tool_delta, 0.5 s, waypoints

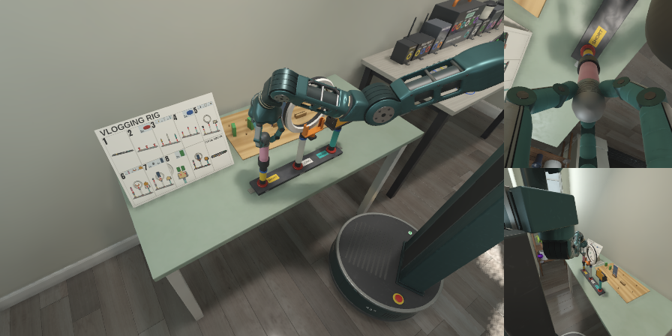R 40 599 643, 1 100 0, 56 -1 -83, 27, tips 0 -21 151, 20 11 151, -19 11 151. Base. Camera 846, 0 76 65, 100 0 0

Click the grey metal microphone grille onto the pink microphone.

R501500510500500500485t500521488i474485483m525486482 B500500500
